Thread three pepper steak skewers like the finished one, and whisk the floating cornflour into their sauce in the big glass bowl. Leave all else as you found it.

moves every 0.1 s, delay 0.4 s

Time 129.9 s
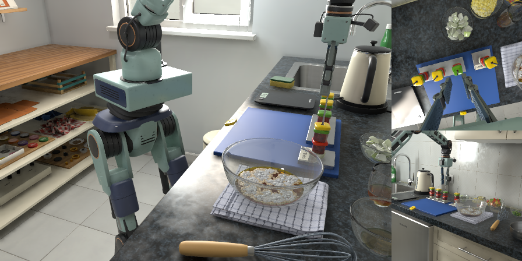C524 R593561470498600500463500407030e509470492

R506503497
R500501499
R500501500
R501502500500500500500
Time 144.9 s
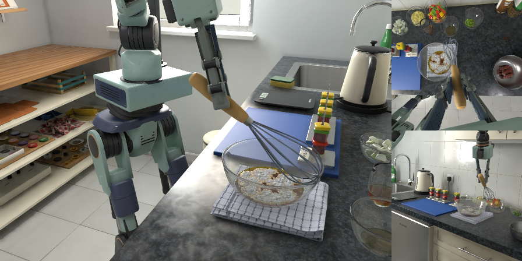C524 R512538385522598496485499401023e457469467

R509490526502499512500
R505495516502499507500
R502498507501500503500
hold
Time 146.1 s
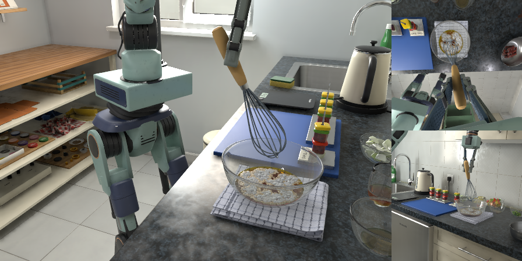C524 R518529408484599502485499401023e474465474

R501516509503500499500
R499506516505499500500
R482497506502500505500
R470494489496501510500
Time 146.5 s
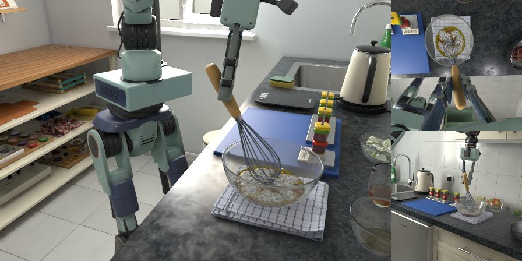C524 R516546408487599502485500401023e470464474

R491499471491501503500
R522506464488500494500e503508491
R541510488496500488500
R542509519506499486500
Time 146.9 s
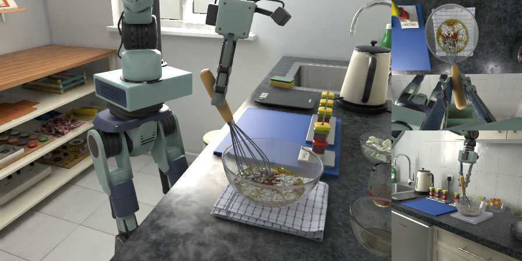C524 R512548411483598504485502401023e469463474

R512500539512498495500
R479493541513498506500
R460489513505499512500
R461490480494501513500
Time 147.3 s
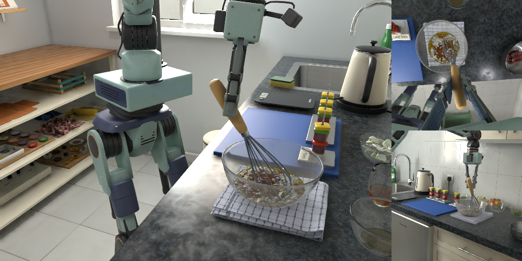C524 R521550403492600497484495401023e470466471

R488499461488502505500
R520507461487501494500
R540510488495499488500e500506492
R541508519505498487500
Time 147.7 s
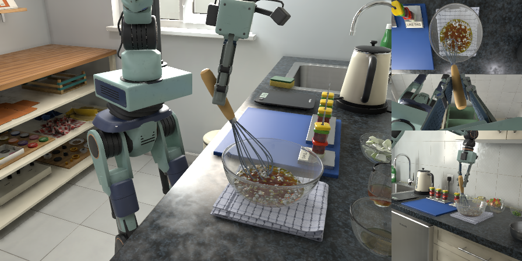C524 R512548412484598506485504401023e468463474

R513500539512498495500
R479493540513498506500
R460489513505500512500
R460491480494501513500
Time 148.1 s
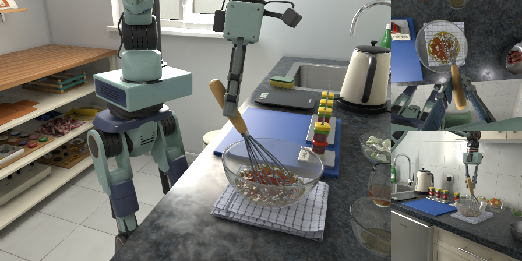C524 R521551403492600496485495401023e470466471

R489499462488501505500
R521507461487501494500
R540510488496500488500
R541509519506499487500e497504495
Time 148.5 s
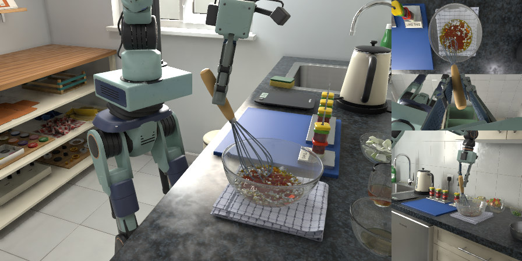C524 R512548412484598506485503401023e468463474

R512500538511498495500e493497502
R478492540513498506500e492493507
R460489513505500512500
R460491480495501513500
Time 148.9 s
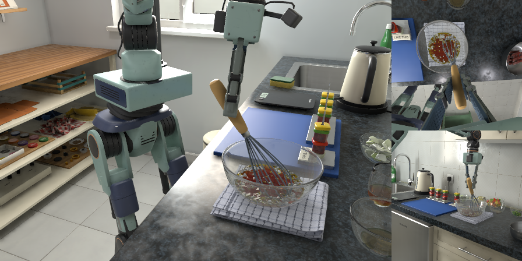C524 R521551403492600497484496401023e470466471

R488499462488501505500
R520506461487501495500
R540509488495500488500
R541509519505499486500
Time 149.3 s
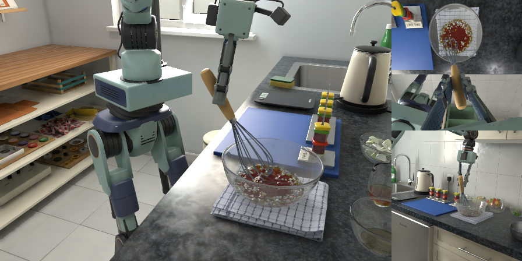C524 R512548412484598506485504401023e467464474

R512501539512498495500
R478492539513498506500
R460489512505499512500e495496505
R460491480494501514500e499500501
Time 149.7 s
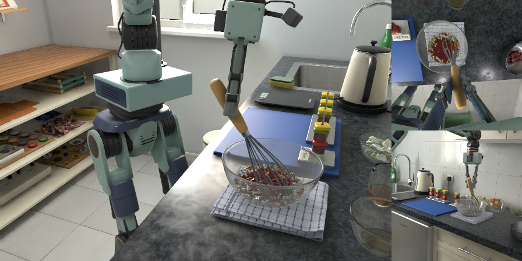C524 R521551403492600497484495401023e470466471

R489499462488502505500
R521507462487501494500
R539510488496500488500
R540508519506498487500
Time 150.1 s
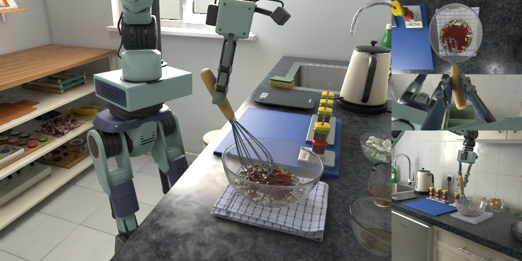C524 R512548412483598506486504401023e467464474

R512500538511498495500
R479492540513498506500
R460489513505500512500
R459491480494501513500e499499501
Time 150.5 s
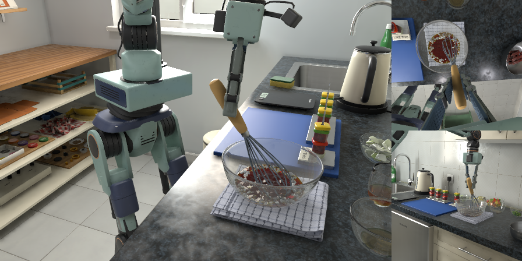C524 R521551403492600497484496401023e469466471

R487499461488501505500
R520507460487501494500
R540510488495500488500
R541508519505499487500
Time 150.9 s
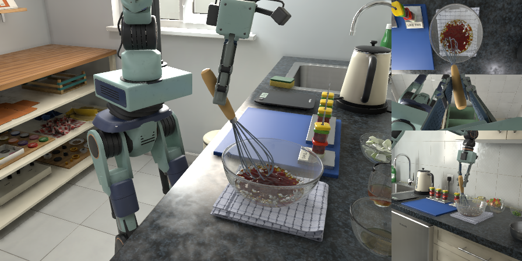C524 R512548413483598506485504401023e468464474

R513500539512498495500
R479493539513498506500
R460489511504499512500
R459490480494501514500e499499501
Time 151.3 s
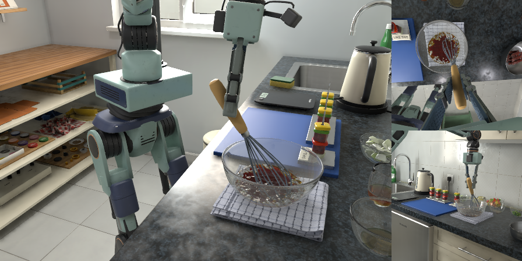C524 R521551403492600497484495401023e469466471

R488499462488502505500
R520507461487501494500
R540510488496500488500
R541508519506498487500
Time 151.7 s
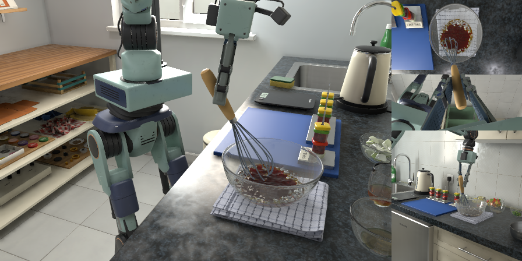C524 R512548412483598506486503401023e467464474

R511500537511498495500
R479492540513498505500
R460489513505500512500
R460491480494501514500
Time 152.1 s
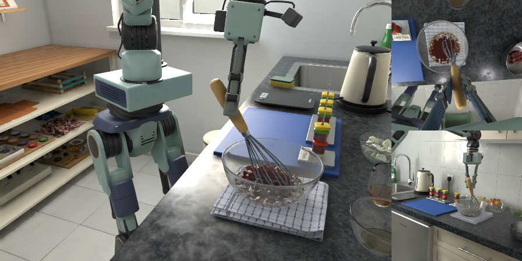C524 R521551403492600497484496401023e469467470

R487499460488501505500e503505494
R519507460487501494500e503508490
R539510488496500488500e502506492
R541508519505499487500e499502496
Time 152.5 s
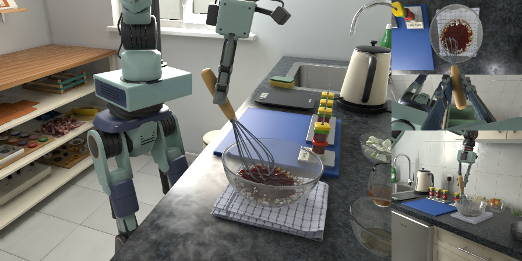C524 R512548413484598506485504401023e467464473

R511500532509498496500e495497502
R480492530510498505500
R478493518507499506500
R491498506
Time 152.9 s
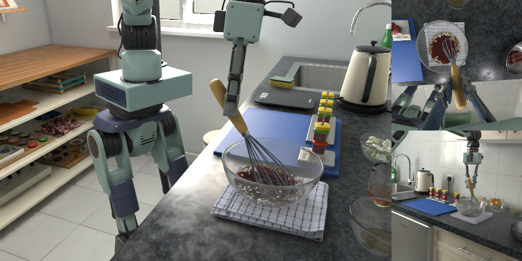C524 R521551403492600497484496401023e468467470

hold
hold
R500499500
hold
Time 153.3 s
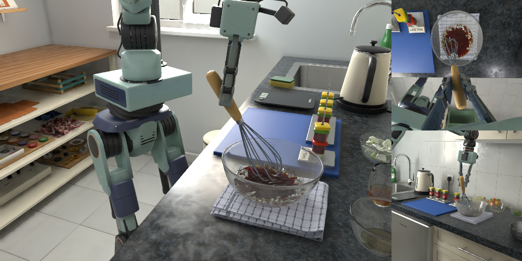C524 R517549413489599507486506401023e466465472

hold
hold
hold
hold
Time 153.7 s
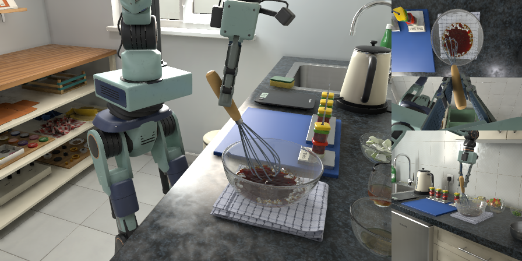C524 R517549413488599508486506401023e467465472

hold
hold
hold
hold
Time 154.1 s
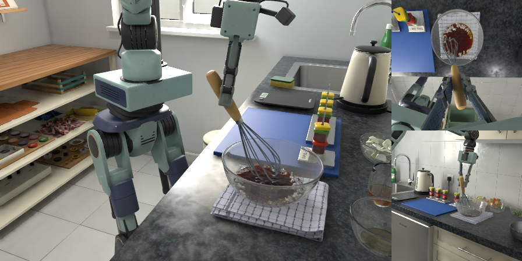C524 R517549413488599508486506401023e467465472

hold
R483496492497500507500
R470494481494501512500
R490499469490501505500
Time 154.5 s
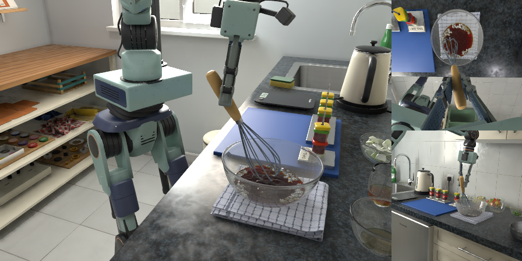C524 R517549413489599508486506401023e467465472

R519507465488501495500
R538511488496500489500
R541509520506498487500
R513500539512498495500
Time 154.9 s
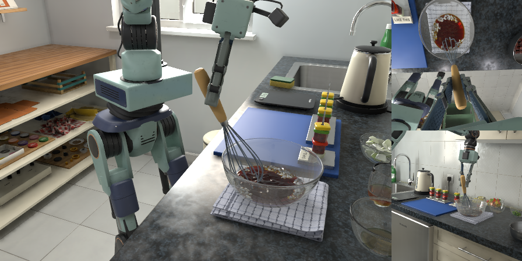C524 R510547408479598502485499401023e468465472

R479492540513499506500e491494506
R461489512504500512500
R460491481494501513500
R488499462488501505500
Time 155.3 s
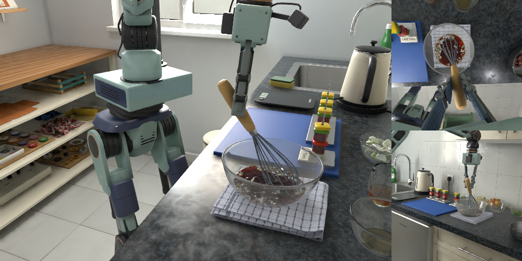C524 R523551408492600501485500401023e470467469

R520507460487501494500
R540511487496500488500
R541509520506498487500
R513500539511498495500e493497502
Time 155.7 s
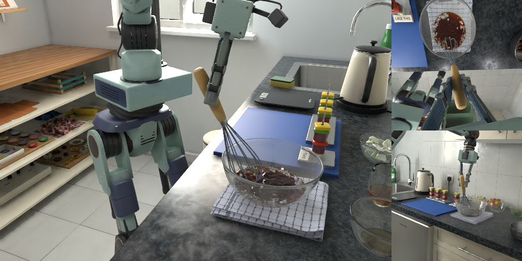C524 R509547409478598502485499401023e468465472

R479492540513498506500
R459489513505500512500
R459491481495501513500
R488499462488501505500
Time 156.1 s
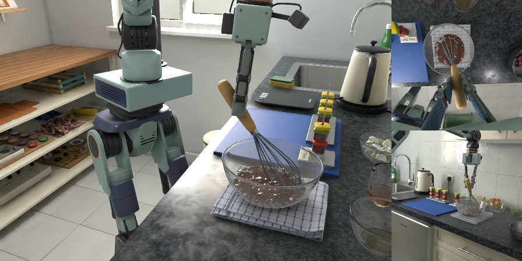C524 R524551407492600501485500401023e470467469

R521507461487501494500
R540510489496500488500
R540508520506498487500e496503495
R511500538511498495500e492498501
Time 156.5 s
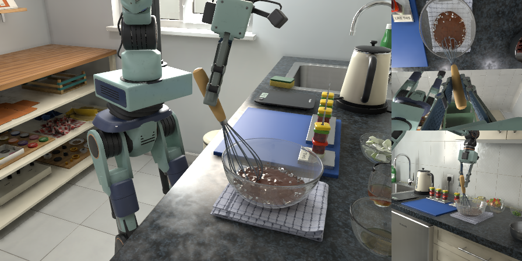C524 R510548411479598505485501401023e467465472

R479493540513499506500
R460489512505500512500
R460490480495501513500
R488499462488501505500
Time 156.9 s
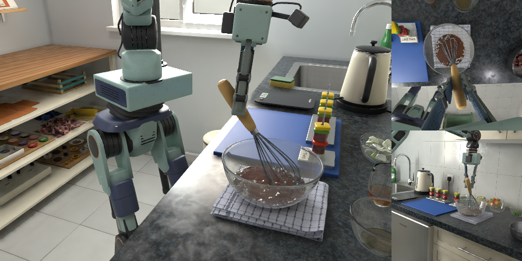C524 R524551408492600501486500401023e469468469

R520507461486501495500
R540510488495500488500
R541509519506498486500
R512500538512498495500e492498501
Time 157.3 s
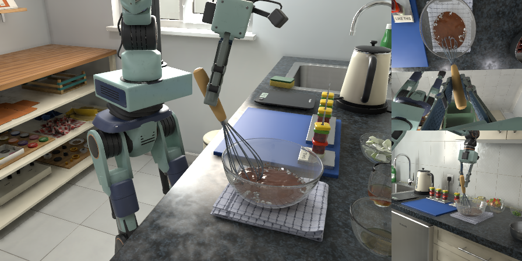C524 R509547408478598503484499401023e467465472

R479492540513498506500e491494505
R460489512505500512500
R461491481494501513500
R489499462488501505500
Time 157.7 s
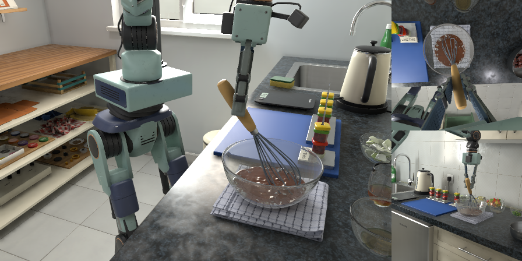C524 R524551407493600501485500401023e469468469

R520506460487501494500
R539511487495500487500
R540509520506498487500
R512500539512498496500e493498500
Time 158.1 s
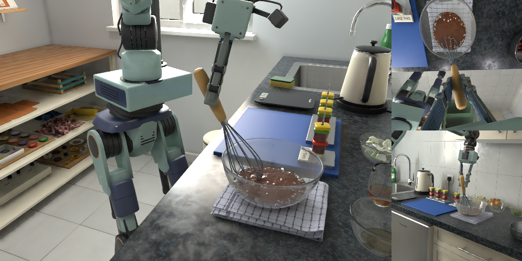C524 R509547409478598502485499401023e467465472

R480493540513499506500e491495505
R460489511504500512500
R460490480494501513500
R489499462488501505500
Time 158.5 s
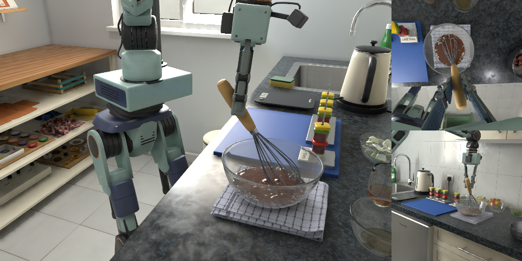C524 R524551408492600501486500401023e469468469

R520507460487501494500
R540510487495500487500
R540508519506498487500
R511500538512498496500e493498500
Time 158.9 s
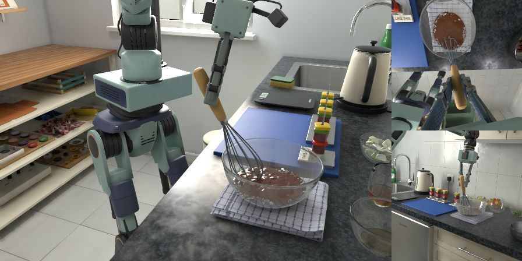C524 R509547409478598502484499401023e467465471

R479493539513498506500
R460489512505500512500
R460491481494501513500
R489500462488501505500
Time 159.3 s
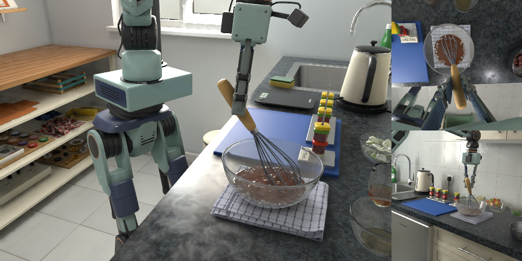C524 R524551408492600501485500401023e468468469

R521507461487501494500
R540510487495500488500
R540508519505498487500e497504495
R512500538512498495500
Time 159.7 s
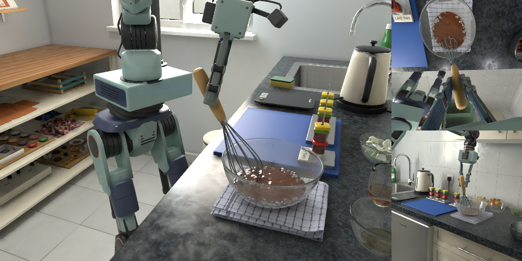C524 R509548409478598502485499401023e466465471

R479493539513499506500
R460489512505500512500
R459490480494501513500
R487499461488501505500
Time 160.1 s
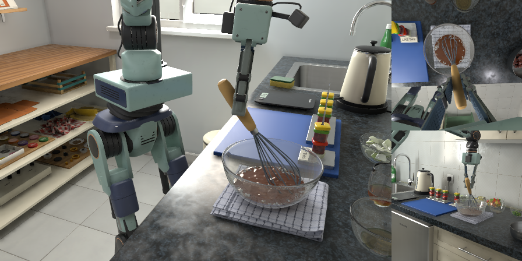C524 R524551408492600501486500401023e468468468

R520507460487501494500
R540510487495500488500e501508491
R540508520506498487500
R511500538512498496500
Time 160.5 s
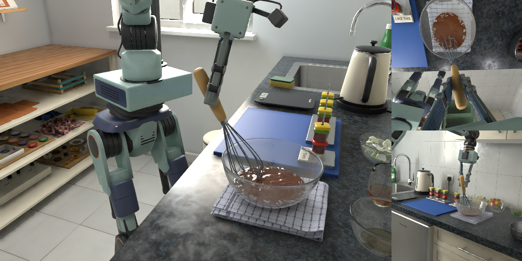C524 R509547408478598502485499401023e466465471

R478492539513499506500
R460489512504500512500
R460491479494501513500
R489499461488501505500
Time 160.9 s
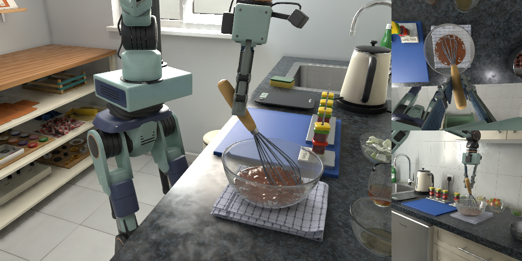C524 R524551408493600501485500401023e467469468

R520507460487501494500
R539510488495500488500e501507492
R540508519505498487500
R511500532510498496500
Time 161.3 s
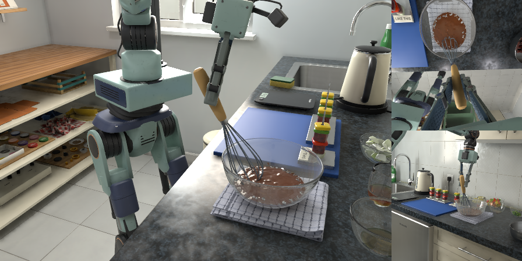C524 R509547408478598502484499401023e466466471

R481493530510499505500
R479493518507500505500
R491497507503500503500
hold
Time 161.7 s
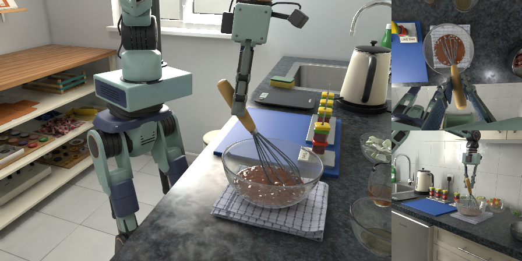C524 R523551407492600500485499401023e467469468

hold
hold
hold
hold
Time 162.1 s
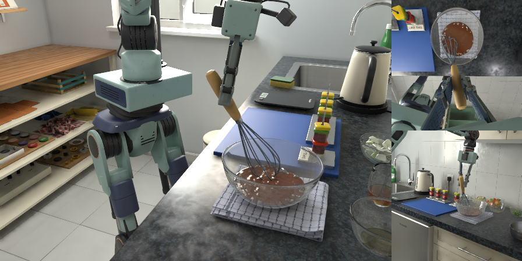C524 R517549414486599508486506401023e466467470

hold
hold
hold
hold
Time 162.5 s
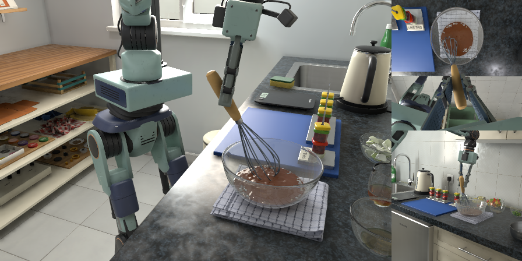C524 R517549414486599508486506401023e466467470

hold
hold
R497499499500500501500
R482496491497500507500
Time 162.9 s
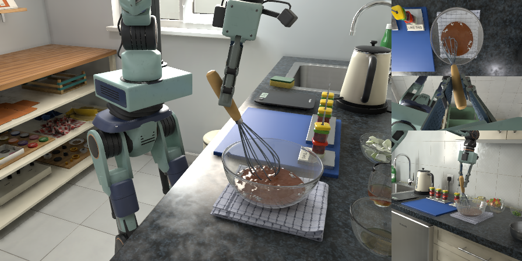C524 R517549414486599508486506401023e466467470

R472495481494500511500
R492500470490501504500
R518507464488501494500
R537510488496500488500e500506492
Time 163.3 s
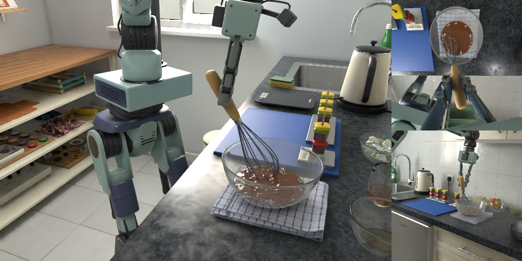C524 R516549413484598507486505401023e466467470

R540508521506498487500e496504494
R513500540512498495500
R480493540513499506500
R461489512505500512500
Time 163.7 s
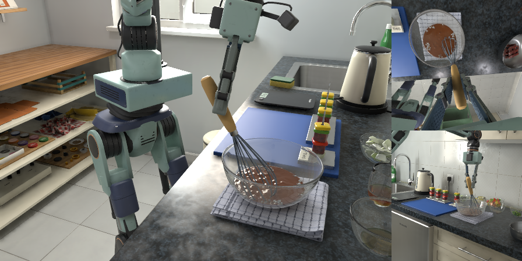C524 R516550401483598495484492402023e468468469

R460491480495500514500
R487498461488501505500
R520507462487501494500
R539510488495500488500e501506493
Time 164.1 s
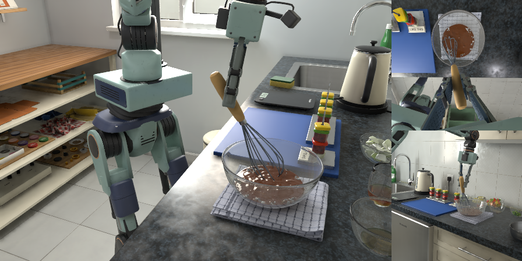C524 R517549415485598509486506401023e466467469

R541509520505499487500e496504495
R513500539512498495500
R479492540514498506500
R460489512505500512500
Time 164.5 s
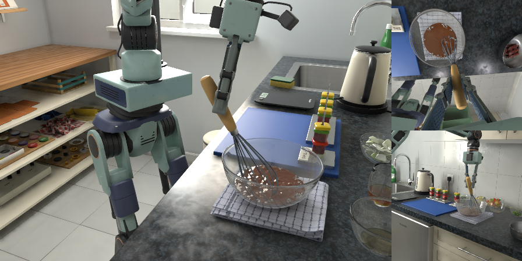C524 R516550401483598495484492402023e468468468

R459491480494501513500
R488499461488501504500
R520507461487501494500
R540510488495500488500e502507492
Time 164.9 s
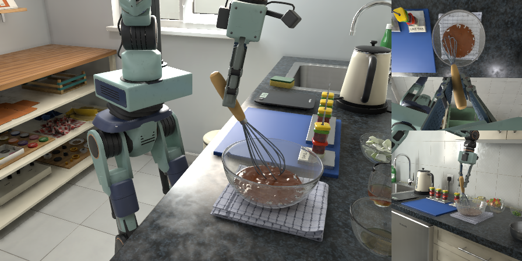C524 R517549415484598509486507401023e466468469

R541508520505498487500
R511500538512498496500
R479493540514498506500
R461489512505500512500
